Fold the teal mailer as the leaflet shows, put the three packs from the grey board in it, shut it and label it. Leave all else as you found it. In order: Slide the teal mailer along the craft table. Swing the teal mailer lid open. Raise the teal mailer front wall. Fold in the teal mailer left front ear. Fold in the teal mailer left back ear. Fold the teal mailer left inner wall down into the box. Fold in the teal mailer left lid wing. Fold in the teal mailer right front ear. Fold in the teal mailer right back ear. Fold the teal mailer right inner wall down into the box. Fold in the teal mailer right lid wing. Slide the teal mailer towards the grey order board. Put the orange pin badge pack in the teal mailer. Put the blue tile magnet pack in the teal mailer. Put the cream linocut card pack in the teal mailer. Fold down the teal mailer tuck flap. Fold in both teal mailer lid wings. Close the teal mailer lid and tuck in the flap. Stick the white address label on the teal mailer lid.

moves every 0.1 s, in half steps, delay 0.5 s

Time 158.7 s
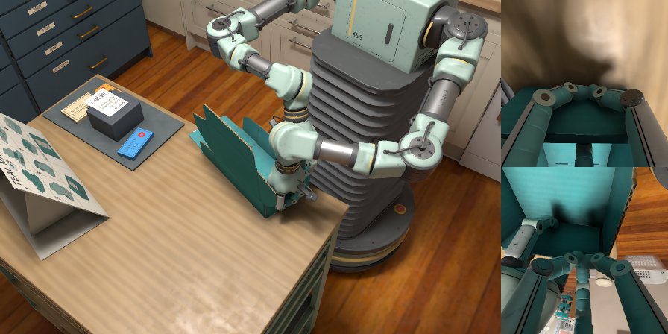C550 R531736444512591461598497521000t500491647i502501643m490503644e481687522 L520752431500600500465500406005t500510644i505501641m487492646e589694419

L500506500m501501500
L500506500497500494500t500498499
L500508500497500494500
Lm503502499
L500508500495500497500t500497499i497501499
L500506500495500497500m504503498
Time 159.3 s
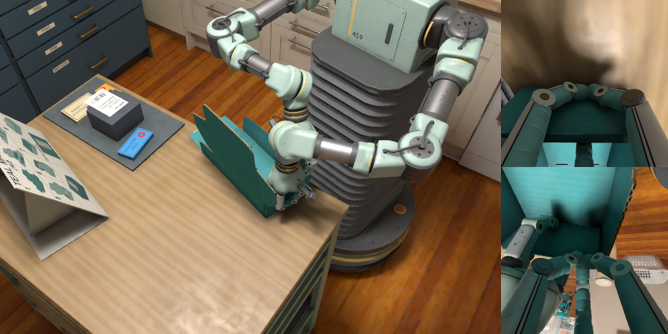C550 R531736444512591461598497521000t500491647i502501643m490503644e481687522 L520752431501600498464498407008t500512645i507501642m485490647e588693419

L500506500495500497500t500496499m505503498
L500506500t500496498i496501498
Lm505503498
Lt500495498i495501498m506504498
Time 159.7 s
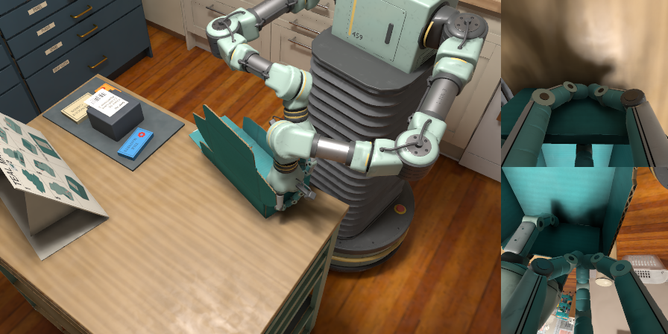C550 R530736444512591461598497521000t500491647i502501643m490503644e481687522 L520752431503600496464498407009t500512645i507501642m485490647e587693420

Lt500495498i495501498
Li495501497m506504497
Lt500495497i494501497m507504497
R500534500
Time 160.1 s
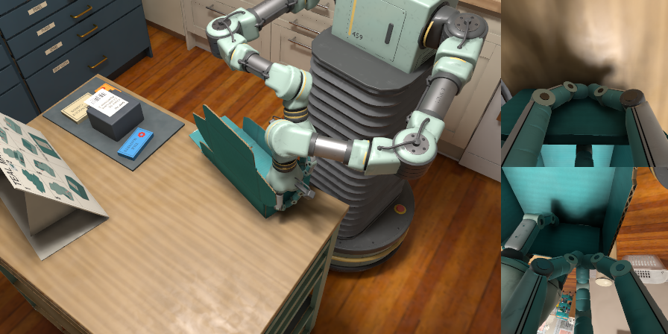C550 R530736444512591461598497521000t500491647i502501643m490503644e481687522 L520753431504600494465496407008t500512645i507501642m485490647e586692420

R500524500 Lt500494497m507505497
R500518500 Li493502496m508505496
R500514500 Lm508506496
R500514500 Lt500494497
Li493501496m508506496
Ri500500499 Lm509506496
Lm509507496
R500498500500500500500 L500498500500500500500t500494497i492502496
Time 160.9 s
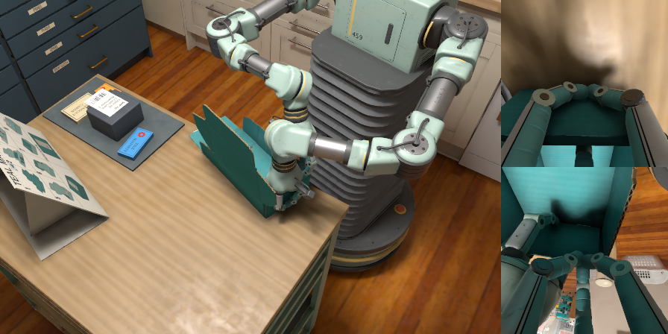C550 R530736444511592462598496521000t500491647i502501644m491503644e481686522 L520753431504600495465496407007t500511645i507501642m486490647e586692420

hold
Lm510508495
R503500504 Lt500494497
Li492502495m511509495
R503506504 L502500502i491503495
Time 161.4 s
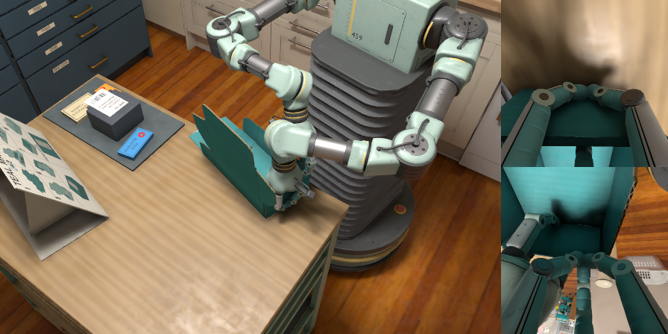C550 R530736444511592462598497521000t500491647i504502644m493504644e481686521 L520753431504600495465497407007t500511644i506501642m486490647e586692420

R505524503498500500500 L503504504m511509494
R505538503 L505506505498500498500m511510494
R505540503 Lm512510493
Lt500493496
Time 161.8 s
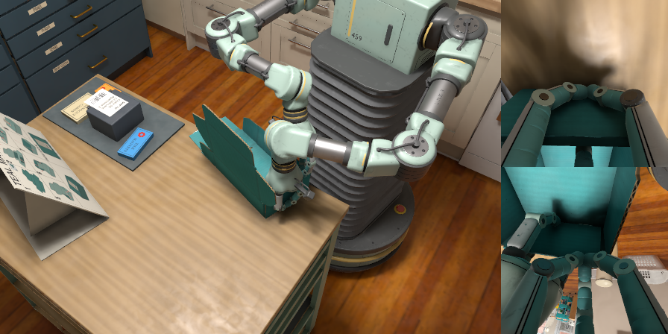C550 R530736444511592462598496521000t500492647i505503644m494504644e481686522 L519753431504600495465497407007t500511644i507500642m486490647e586692420

Ri496498499 Li491501495
Ri494498499 Lm513508493
Ri493498499 Li490501494
Ri491497499 Lt500499499i497493502m510507495
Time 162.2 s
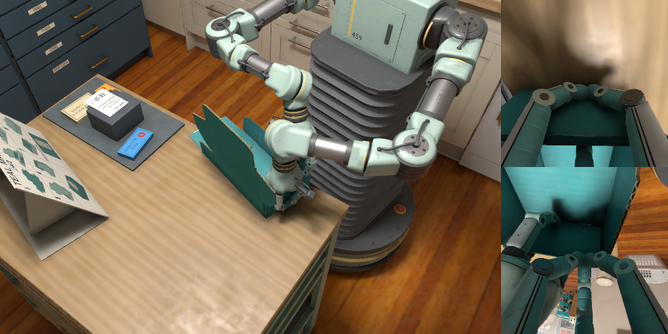C550 R530736444512591459598497521000t500491647i504502643m493503644e481687522 L520753431504600494465496407007t500512645i506502642m486492647e586692420

R502534502i491497498 Lt500503501i500493504m503502498
R502530502 L500504500t500504502i501493505m501501500
R500526500 Lt500504502m501500500
R500522500 L500504498i497496502m501500500
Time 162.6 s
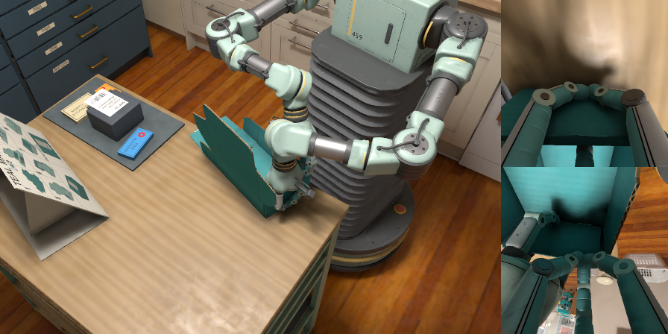C550 R531736444512590459598497521000t500491647i503502643m492503643e480688523 L520753431504600494465496407007t500512645i506502641m486492647e586692420

R500518500 Li495498501
R502516500 L500502498500502500500i494500500
R502512500 L502502498502502502500t500492497i489503494m511506495
L502500498507502505500t500480490i475511481m525515484
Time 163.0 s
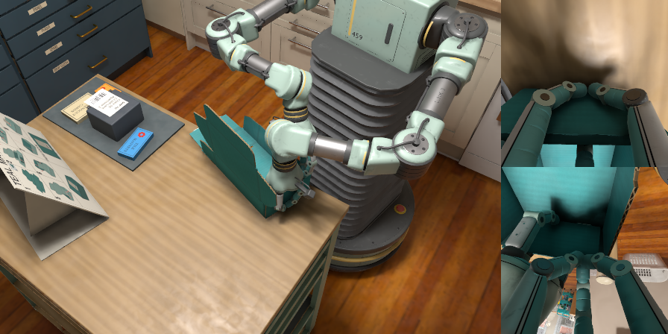C550 R531736444512590459598497521000t500491647i502501644m491503644e480688523 L520753431504600495465496407012t500516646i509498646m485492647e586692420

R502510502i500500499 L502498498509500509500t500471481i465517466m535521470
R502510502i500499498 L504496497512500511500i466515466m536522467
Ri501500497 L504494497512500511500t500475483i466514469m537522467
R502508502i498499498 L504492497512500511500i467515469m534521470
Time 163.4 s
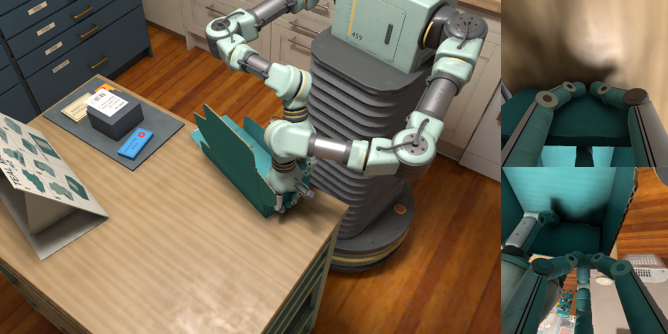C550 R531736444512591460598496521000t500491647i502502644m491503644e481687522 L520753431504600495464497407012t500516646i508498648m486491647e586692420

Ri497499499 L502492498514500510500
Rt500511494 L502492500511500509500
Rt500515491 Lm535521469
Rt500510494i497498499
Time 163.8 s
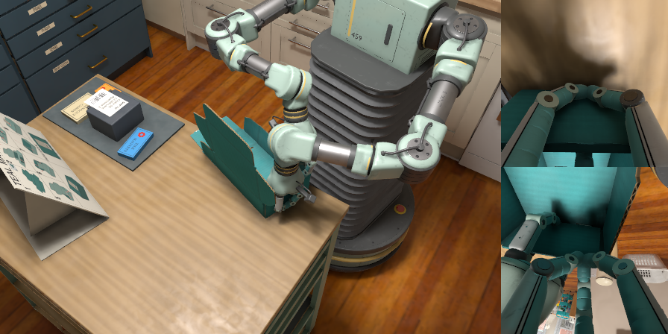C550 R530736444512591460598496521000t500491647i505502643m493504644e481687522 L520753430500600501464501407003t500510643i505501644m488492646e590694419

Rt500506497
Rt500504498 L500498502
Rt500504498 L500496502502500502500
R503510504t500504498 L503494504505498505500
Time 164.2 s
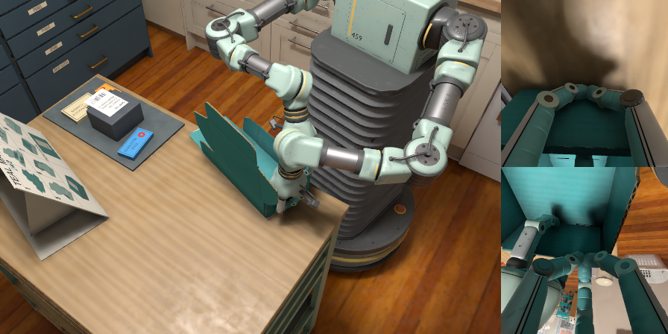C550 R531736444512591461598497521000t500494646i505504644m493505644e481687522 L520753430495600507464504407003t500509643i505501644m488492646e593696418

hold
hold
Rt500507496
Rt500510494
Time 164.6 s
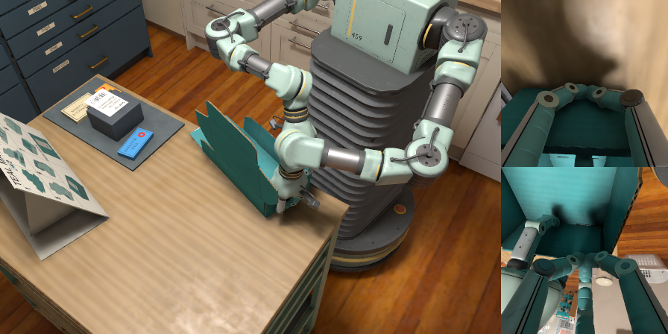C550 R530736444512591461598497521000t500493646i505504644m493505644e481687522 L520753430494600507464505407003t500509643i505501644m488492646e593696418

Rt500512492
Rt500507496
R501512504t500504498
R501518504
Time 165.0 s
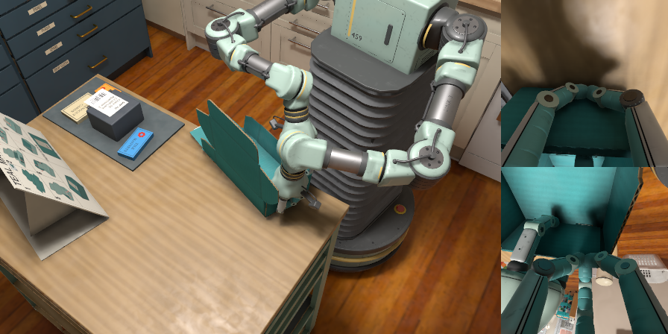C550 R531736444512591460598497521000t500493646i505504644m493505644e481687522 L520753431492599509465505407004t500509643i505501644m488492646e594697418

R501524504
R501530504t500504498
Ri495495498
R501530504t500505497i492493497
Rt500506497i491492497 L500494502
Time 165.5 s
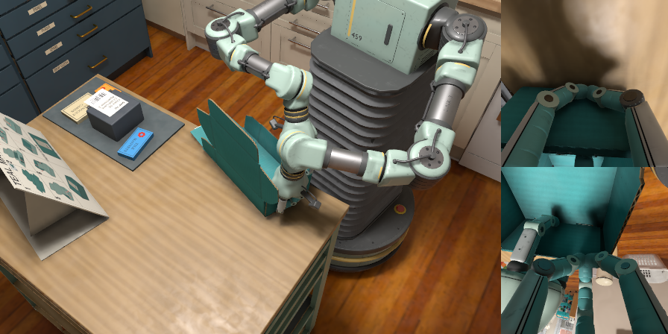C550 R531736444512591460598496521000t500494645i506504644m494505644e481687522 L520753431492599509465505407004t500509643i505502644m488492646e594697418

Rt500505497i492492497
Ri491491496
Ri491491495
hold
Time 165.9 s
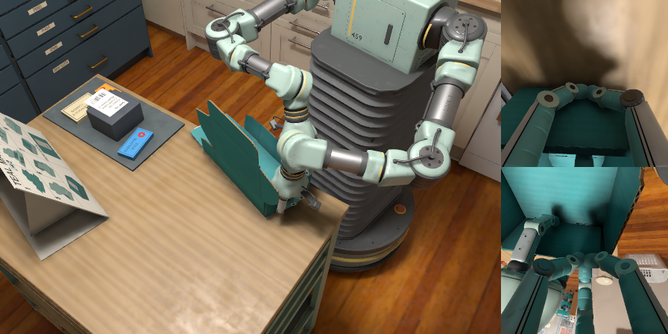C550 R531736444512591459598497521000t500493646i505503643m493505644e481687522 L520753431492599509465505407004t500510644i505502644m488492646e594697418

R499532504 L500492502498502498500
R499534504 L501492504495502495500
L501492504491502491500
L501492504488500489500
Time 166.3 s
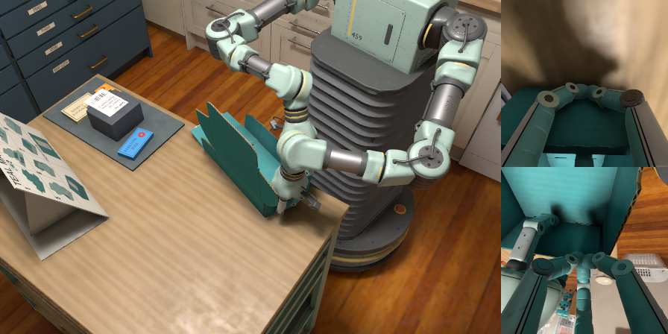C550 R531736444512591459598496521000t500491646i503502644m491503644e481688522 L520753431492599509465506407004t500510644i505502644m488492646e594697418

L499494504486500490500
R498534502 L499494504486500490500
L501496504486500490500
L501496504488500489500
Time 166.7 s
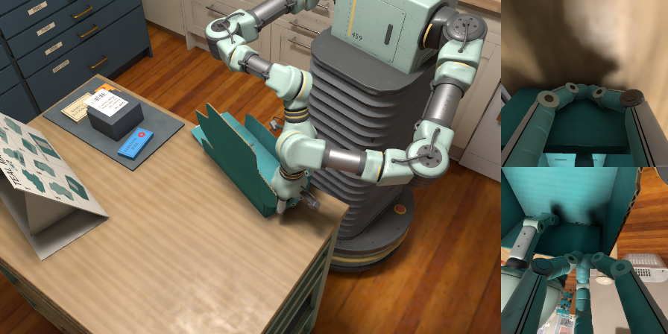C550 R531736444512590459598497522000t500491647i502501644m491503644e481688522 L520753431495600506464504407004t500510644i505502644m488493646e593697418

L501498504488500489500
L500498502488500489500
L500498502491502491500
hold
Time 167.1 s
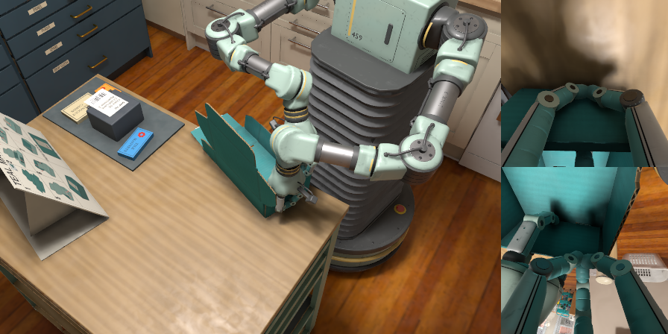C550 R531736444512590459598497522000t500490647i502501643m491503644e481688523 L520753431500600499465499406004t500510644i505502644m488493646e589694419

R500534500
hold
hold
R500536500
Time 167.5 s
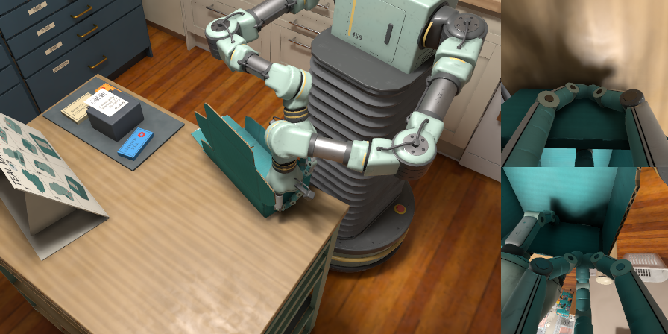C550 R531736444512590459598496521000t500490647i502501643m491502644e480688523 L520753431505600494465496407004t500510644i505502644m488493646e585692421

R500538500
hold
R500540500
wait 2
Lt500486492i480509485m521513486
Lt500499499i498501499m502501499
L502500502500500500500t500501500i501499500m499499500
Lm499499500
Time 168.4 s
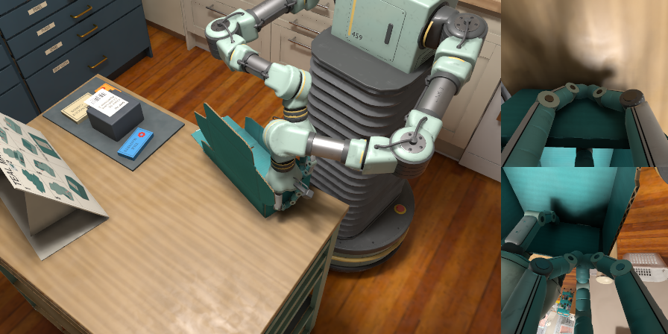C550 R531737444512590458598496521000t500490647i502501643m491503643e480688523 L520753431506600493464496407004t500510644i505502644m488493646e585692421

Lt500498499i500499499
L500500500500500500500t500497499
hold
L500500500500500502500t500496499m501500500
Lm502500500
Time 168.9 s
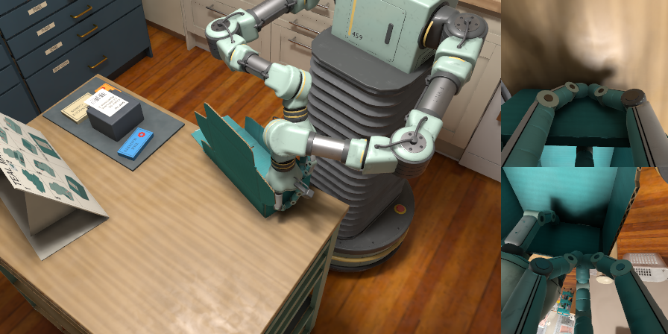C550 R531737444512590458598497521000t500490647i502501643m491503643e480688523 L520753431505600493464496407008t500513645i507501645m486492646e585692421

L500502502502500502500
Lt500496498
L500502502m502500499
Lt500495497
Li498501499m502500499
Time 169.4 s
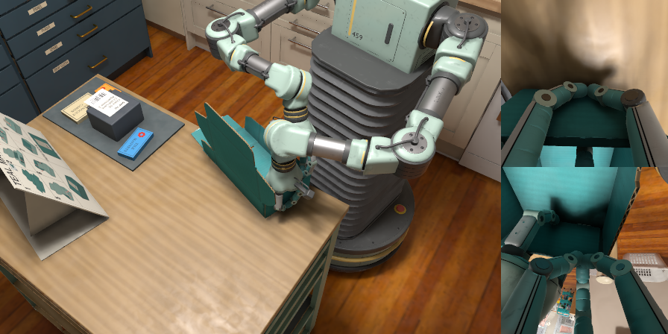C550 R531737444512590458598497521000t500490647i502501643m491503643e480688523 L520753431505600494464496407008t500512645i508500645m486492646e586692420

hold
hold
L500498502502502502500t500503499i508494501m496497500
L500498502505502503500t500507500i511491501m494496500
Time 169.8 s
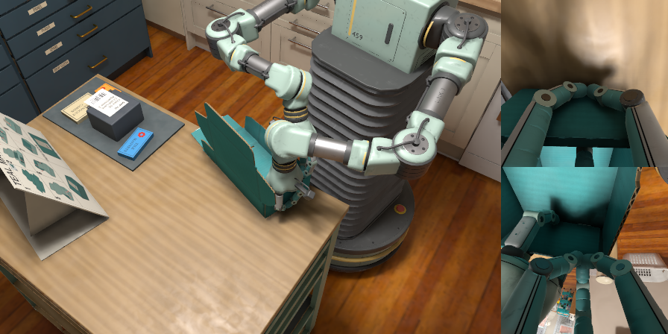C550 R531737444512590459598497522000t500490647i502501643m491503643e480688523 L520753431504600495464497407008t500511645i508500645m486492646e586692420

L500496500507504505500t500509501i511490502m493495500
L500494498507504505500t500509501i507493501m496498500
L500494498507504505500t500508501m499500500
L502496498507504505500t500503501i501498500
R500540502 L502496498507504507500t500500501
L502496498507504505500
hold
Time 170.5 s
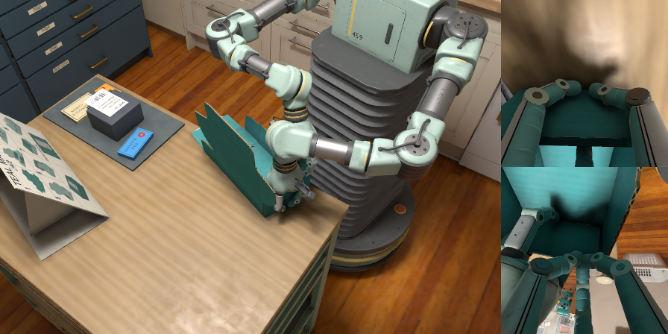C550 R531737444512590458598497522000t500490647i502501643m491503643e480688523 L520753431502600497463498407025t500518645i517492646m481488646e587693420

hold
R498540502t500507497i500501500 L500498498502500502500
Ri500502499
Ri500503498
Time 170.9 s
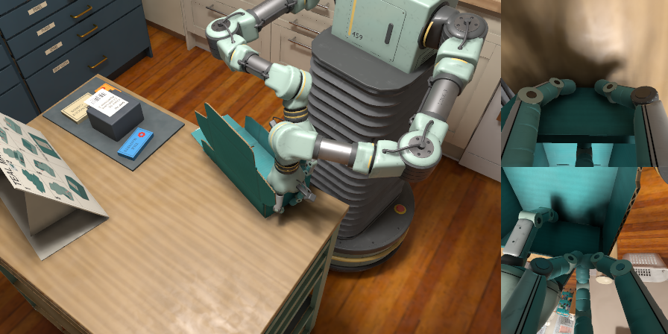C550 R531737444512590458598497522000t500490647i502501643m491503643e480688523 L520752431499600501461501408029t500522646i519489646m480488646e590694419

hold
Rt500507497i498501499 L500490498t500504500i503498500m497499500
Rt500511494i498499500 L500476498502500502500
L499456496
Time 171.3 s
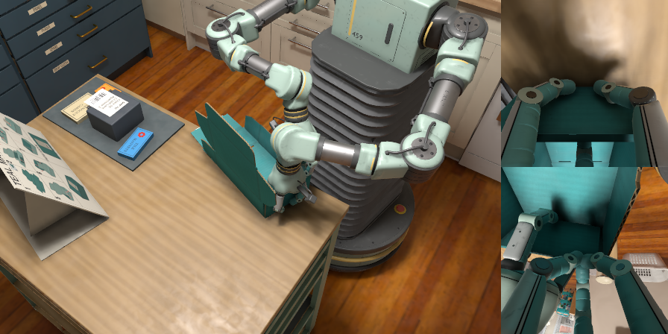C550 R531737444512590458598497522000t500490647i503501643m491503643e480688523 L520752431498600503460502408029t500522646i519489646m480488646e590694419

Rt500507497i498497501 L501438496
R503540504t500510494i496495501 L502422498
Ri493492499 L502412498
Rt500507496i494491499 L502422498509500505500
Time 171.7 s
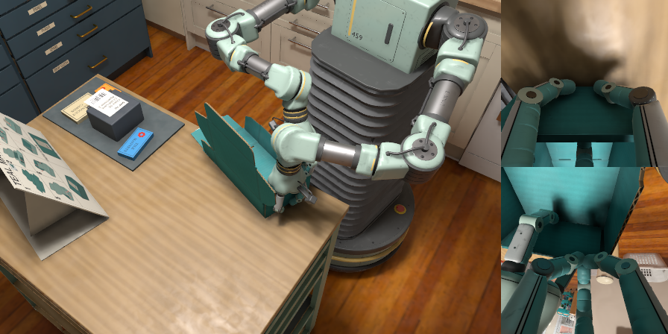C550 R530737443512590458598497521000t500492646i504504642m491504643e480688523 L520751431498600503461502408031t500524646i520488646m479488646e590693418

Rt500505498i494490499 L505446495520500513500
Ri495490498 L509472493531500522500
L511490490538500529500
L511496488541500531500
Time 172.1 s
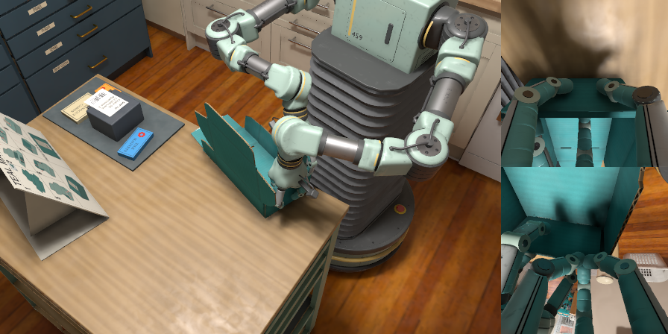C550 R531737444512590458598497521000t500493646i503503643m491504643e480688523 L520740431497600504461502408036t500526646i522487647m478487646e590686417

L511498488543500533500
L511498488543500531500
L511498490543500531500e557566502
L509498491541500531500
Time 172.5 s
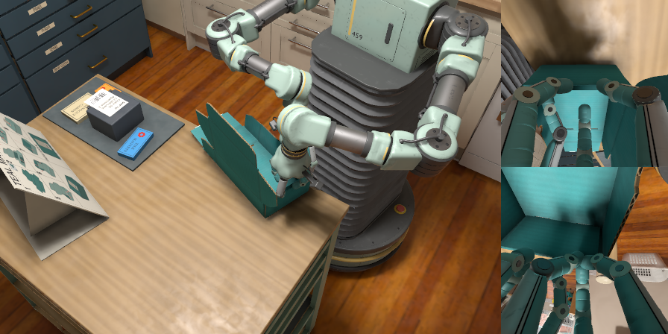C550 R531737444513590458598497522000t500491647i500501644m489503644e481689523 L520733431490599514460509409036t500526646i522487647m477487646e596687414

L509500493541500533500
L509502493541498533500
L509506495543498531500
L508508499543500531500
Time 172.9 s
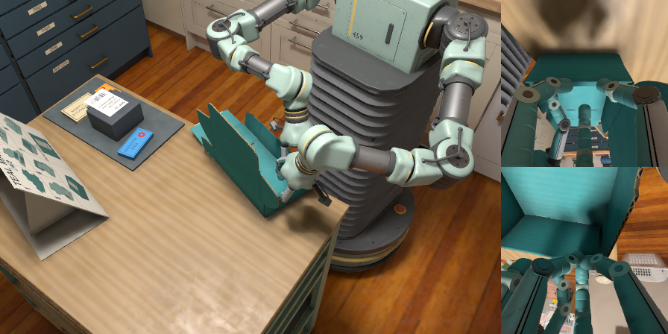C550 R531737444513590458597497522000t500490647i500501644m489503644e481689523 L522732430474590536457522412036t500526646i522487647m477487646e606696413

L506512499543500531500
L504514501541500533500
L504514501541500533500
L505516503541500531500
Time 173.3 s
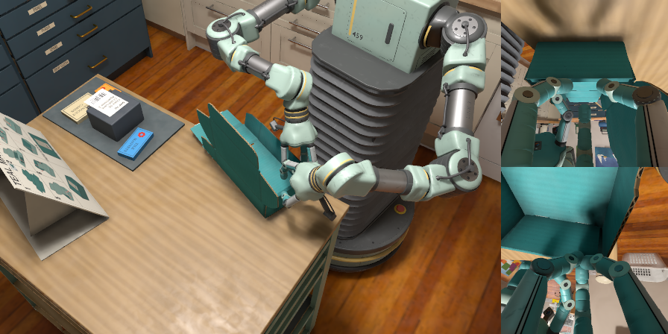C550 R531737444513590458597497522000t500490647i500501644m489503644e481689523 L523732429458571556452535420036t500526646i522487647m477487646e613706415

L505516503543500531500
L503514504536500525500
hold
L499506504511500509500i499501500
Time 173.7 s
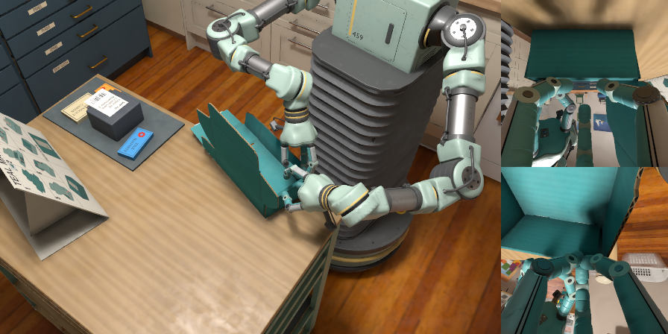C550 R531737444513590458597497522000t500490647i500501644m489503644e481689523 L524733430449552569446543427036t500526646i522487647m477487646e617715418

Lt500497499i495503498m505502498
Lt500494498i491506497m509505497
Lt500493498i491506496m510505497
Lt500503502i505497502m496498502
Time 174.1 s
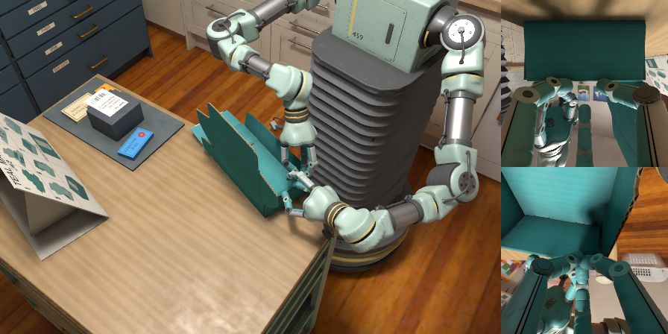C550 R531737444512590458598497522000t500490647i501501644m489502644e480689523 L524734430442528577439548437035t500526646i522487646m477487646e617722422

Lt500517506i519489506m482490506
Lt500546505i544474506m457475505
Lt500572492i561465494m440465493
Lt500577481i563466485m440466482
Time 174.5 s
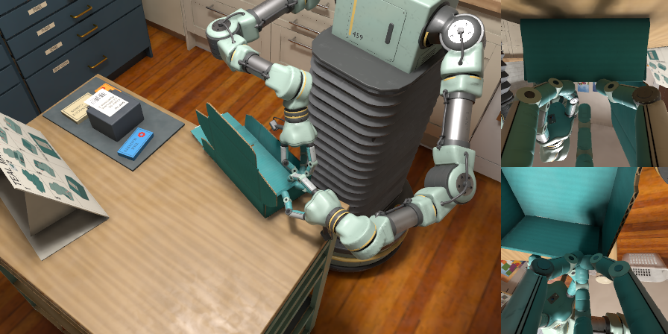C550 R531737444512590458598497522000t500490647i501501644m489502644e480688523 L524735430442524578438548438025t500522645i516491644m483490644e617723423

Li556471480m455474478
Lt500531482i547477478
Lt500511492
Li508496494
